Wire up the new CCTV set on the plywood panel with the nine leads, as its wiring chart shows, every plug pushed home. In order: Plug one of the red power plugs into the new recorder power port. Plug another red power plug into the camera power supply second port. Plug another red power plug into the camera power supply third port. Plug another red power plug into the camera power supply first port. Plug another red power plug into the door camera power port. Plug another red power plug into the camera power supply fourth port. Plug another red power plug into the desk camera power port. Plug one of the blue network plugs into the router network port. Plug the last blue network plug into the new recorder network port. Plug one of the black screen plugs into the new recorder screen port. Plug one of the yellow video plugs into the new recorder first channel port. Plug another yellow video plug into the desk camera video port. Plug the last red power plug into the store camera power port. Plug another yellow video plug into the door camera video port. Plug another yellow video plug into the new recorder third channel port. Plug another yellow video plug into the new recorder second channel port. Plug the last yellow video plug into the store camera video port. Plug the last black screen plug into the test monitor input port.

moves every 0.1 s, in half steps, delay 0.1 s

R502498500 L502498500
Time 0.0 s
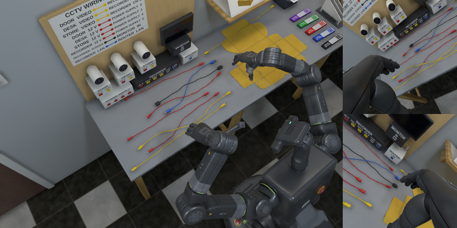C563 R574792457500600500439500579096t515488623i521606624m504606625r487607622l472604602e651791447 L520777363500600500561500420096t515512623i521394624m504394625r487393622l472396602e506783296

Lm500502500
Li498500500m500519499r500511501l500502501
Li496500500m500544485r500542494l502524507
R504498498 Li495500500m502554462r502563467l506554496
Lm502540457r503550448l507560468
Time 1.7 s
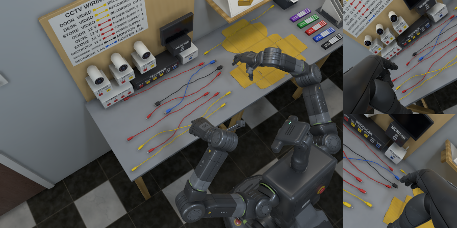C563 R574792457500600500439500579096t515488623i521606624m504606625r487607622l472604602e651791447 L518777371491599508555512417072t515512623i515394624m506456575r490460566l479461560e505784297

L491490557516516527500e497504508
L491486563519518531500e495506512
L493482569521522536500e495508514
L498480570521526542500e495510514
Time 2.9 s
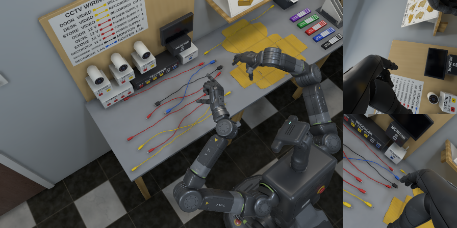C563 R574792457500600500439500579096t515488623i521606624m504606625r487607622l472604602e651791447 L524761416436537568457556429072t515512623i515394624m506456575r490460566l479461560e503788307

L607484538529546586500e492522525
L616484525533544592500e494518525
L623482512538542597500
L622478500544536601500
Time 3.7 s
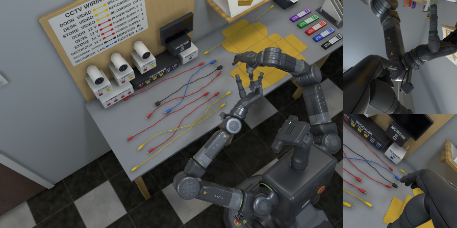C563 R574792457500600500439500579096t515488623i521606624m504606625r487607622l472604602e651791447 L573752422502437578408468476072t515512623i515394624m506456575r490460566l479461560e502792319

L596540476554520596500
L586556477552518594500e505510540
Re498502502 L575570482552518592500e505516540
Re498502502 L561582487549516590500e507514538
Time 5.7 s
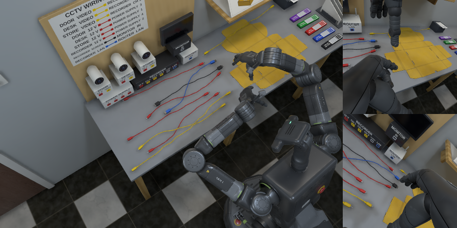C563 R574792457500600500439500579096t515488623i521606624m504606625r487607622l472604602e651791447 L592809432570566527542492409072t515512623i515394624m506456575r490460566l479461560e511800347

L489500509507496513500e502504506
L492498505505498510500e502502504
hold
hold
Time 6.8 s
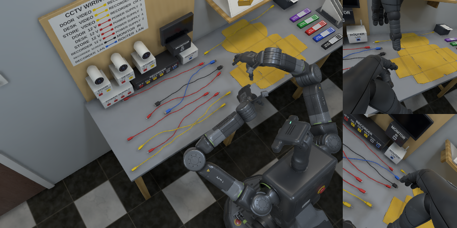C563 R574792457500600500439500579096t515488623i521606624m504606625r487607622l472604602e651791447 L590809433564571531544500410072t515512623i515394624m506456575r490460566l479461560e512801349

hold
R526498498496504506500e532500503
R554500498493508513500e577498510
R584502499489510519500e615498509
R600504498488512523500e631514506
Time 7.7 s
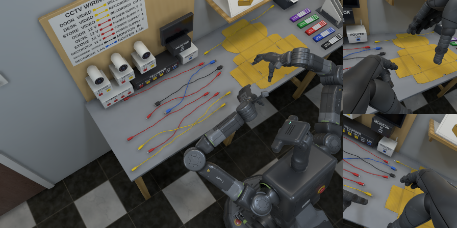C563 R600794457478597489450498586096t515488623i521606624m504606625r487607622l472604602e685796448 L590809434564571531544500410072t515512623i515394624m506456575r490460566l479461560e512801349

R592504497488512521500
R580504498489510517500
R562502497491506513500
R544500496493504511500
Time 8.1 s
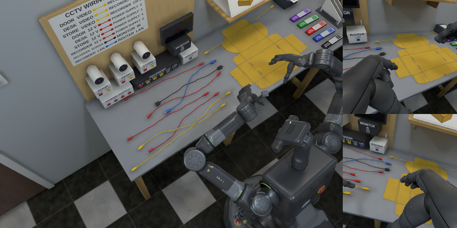C563 R619795457461591483458499591096t515488623i521606624m504606625r487607622l472604602e706806443 L590809433564571531544500410072t515512623i515394624m506456575r490460566l479461560e512801349

R524500496
hold
hold
R498498498500502500500
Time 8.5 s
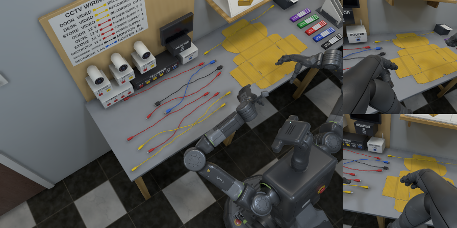C563 R625795456457588481460500592096t515488623i521606624m504606625r487607622l472604602e712809440 L590809433564571531544500410072t515512623i515394624m506456575r490460566l479461560e511801349

hold
hold
B503501499
B511503498
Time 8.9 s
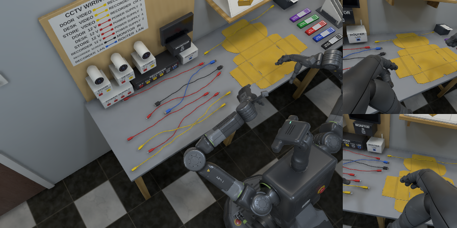C563 R625796456456588481461500592096t515488623i521606624m504606625r487607622l472604602e712809440 L590809434564571531544500410072t515512623i515394624m506456575r490460566l479461560e511801349

R498498498 B522507496
B534510494
B544513492
B551515491
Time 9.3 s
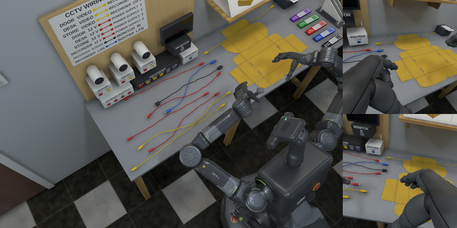C563 R620795461456588482462499592096t515488623i521606624m504606625r487607622l472604602e706809444 L584809439564571530543500410072t515512623i515394624m506456575r490460566l479461560e504801356

B554516490
B556517490
B554516490
B551515491
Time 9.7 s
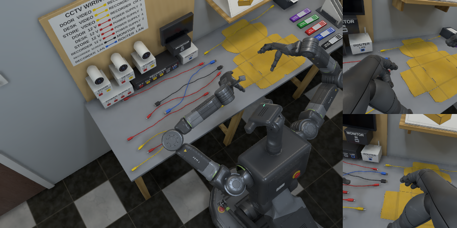C563 R604796477456588483464500593096t515488623i521606624m504606625r487607622l472604602e690809457 L568809456565571528540500408072t515512623i515394624m506456575r490460566l479461560e486801374

B545513492
B535511493
B525508495
B513504498
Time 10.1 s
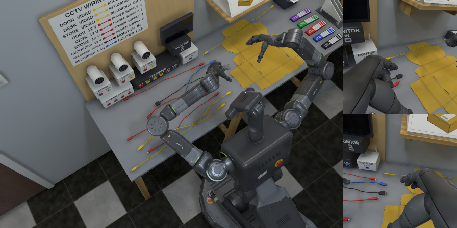C563 R591796490455588484467500594096t515488623i521606624m504606625r487607622l472604602e677809467 L554810470566571526538500407072t515512623i515394624m506456575r490460566l479461560e471801390

hold
hold
hold
hold
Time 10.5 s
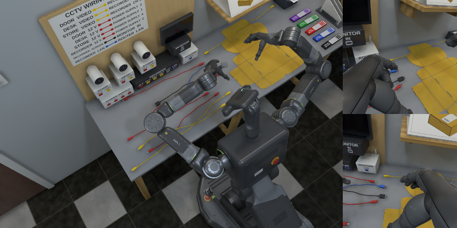C563 R590795491455588485467499594096t515488623i521606624m504606625r487607622l472604602e675809469 L553809471565571526537500407072t515512623i515394624m506456575r490460566l479461560e468801392

hold
hold
hold
hold
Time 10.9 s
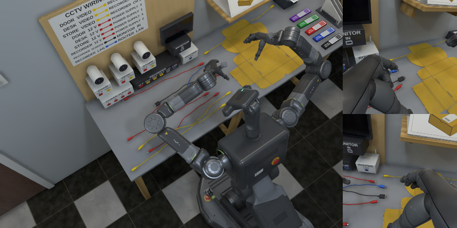C563 R589796492455588484467500594096t515488623i521606624m504606625r487607622l472604602e675809469 L552809472566571526537500407072t515512623i515394624m506456575r490460566l479461560e468801392

L485512515500498500500t500495501i500505501
R498498498 L469530537500496500500t500489502i500511502
L454546554500496500500t500489501i500512501
L447552564500494500500t500488500i500513500
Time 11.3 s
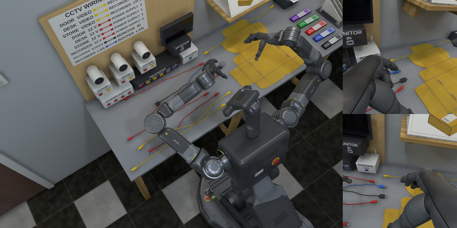C563 R589795492455588485467500594096t515488623i521606624m504606625r487607622l472604602e675809469 L550812475565571527538500408064t515507624i515401625m506456575r490460566l479461560e468803393

L443556569500494500500t500490500i500511500
L441558571502492500500t500489500i500512500
L442560573502492500500t500488500i500512500
L441560571502492500500t500490500i500512500
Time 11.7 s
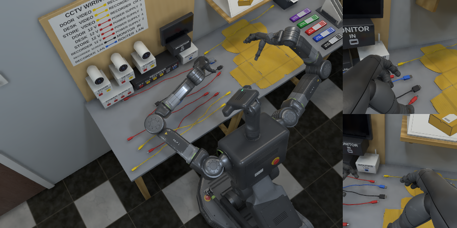C563 R589796492455588485467500594096t515488623i521606624m504606625r487607622l472604602e675809469 L538824490564571529542500409041t515493625i515416626m506456575r490460566l479461560e468812395

L441558571502492500500t500490500i500511500
L443556569500494500500t500491500i500505500
L451550560500494500500t500499500
L460544549502494500500t501493499i501511498m500500499r500499499l500500499
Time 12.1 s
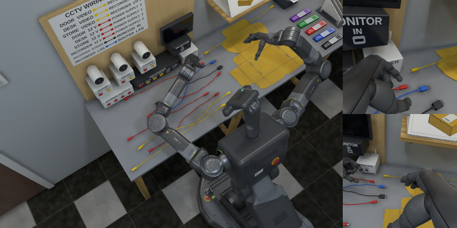C563 R589796492455588485467500594096t515488623i521606624m504606625r487607622l472604602e675809469 L526837506563571532546500411022t515480625i516430626m506456574r490460566l479461560e471820399

L476542528t500498500i500502500m500500499r500499500l501500500
L491540511t500493499i500505499
L496524500t501482495i502514495m500500498r500500498l500500498
Lt499500500i499497500m500500501r500501500l499500500
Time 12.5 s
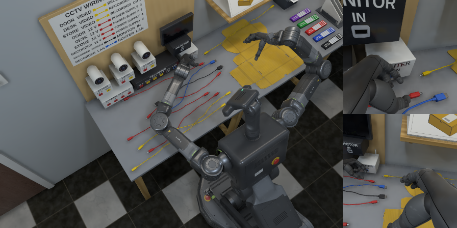C563 R589796492455588485467500594096t515488623i521606624m504606625r487607622l472604602e675809469 L520847513562571534548500412015t515475624i516434625m506456574r490459566l479461560e473825402

Lt499505501l500500501
Lr500500501l500500501
Lm500500501
L506504504i499497501
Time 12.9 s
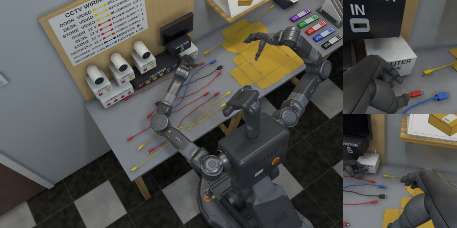C563 R589796492455588485467500594096t515488623i521606624m504606625r487607622l472604602e675809469 L520848513562571535548501413014t515474624i516434625m506456574r490460566l479461560e473826402

L523514512
L536524519
L540528523498502498500
L531528518t500494500i500507500
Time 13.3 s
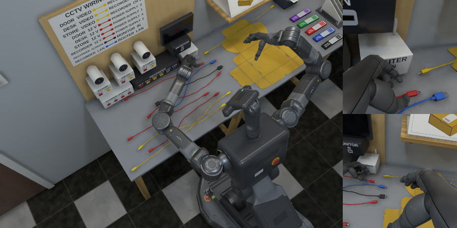C563 R589796492455588485467500594096t515488623i521606624m504606625r487607622l472604602e675809469 L524851516562571535549500413016t515475624i515431626m506456575r490460566l478461560e476827404

L519528509500502500500t500489500i501511500
L508522501t501494499i501507498m500500499
Lt502486496i503515495m500500497r500500498l501500498
Lt501479492i503521491r500500497
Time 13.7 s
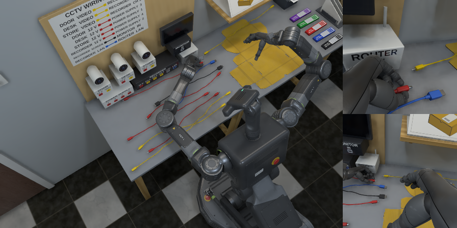C563 R589796492455588485467500594096t515488623i521606624m504606625r487607622l472604602e675809469 L529856518562571534548500412004t516467624i516440625m506456575r490460566l478461560e480830407

Lt500478492i503521492m500500497l501499497
Li504519492m500500497r500500497
Lm500500497r500500497l501500498
Lt501479492m500500497r500500497l500500498
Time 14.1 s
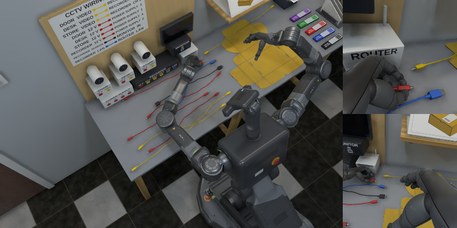C563 R589796492455588485467500594096t515488623i521606624m504606625r487607622l472604602e675809469 L529857518562571534548500412000t517464623i526445625m506456571r490460562l479460557e480830407

Li490514493m500500497r500500497l500500498
hold
Lt502479492i494518492m500500497r500499497l500499498
Li501522491m500500497l500499498
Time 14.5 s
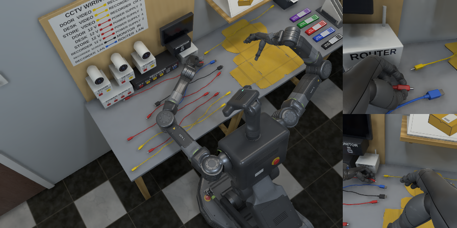C563 R589796492455588485467500594096t515488623i521606624m504606625r487607622l472604602e675809469 L529857518563570534547500412000t516464623i519443625m506456567r491460559l479460554e480830407

hold
Lt501479492i503521491m500499498r499499499l500499498
Lt501482493i500519491
L500502498t500485495i499515493r499499499
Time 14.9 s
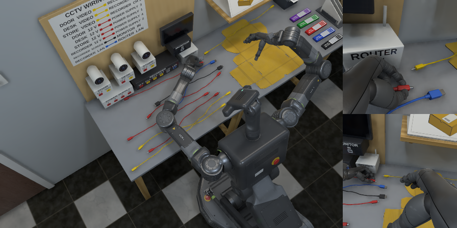C563 R589796492455588485467500594096t515488623i521606624m504606625r487607622l472604602e675809469 L529857518562570534548500412000t517464624i520443626m506456564r490459557l479459552e480830407

L500484498t500487495i501514494r500498499
L500460496t501486495
L500434474500496500500
L495428442500492500500t502482493i504518492
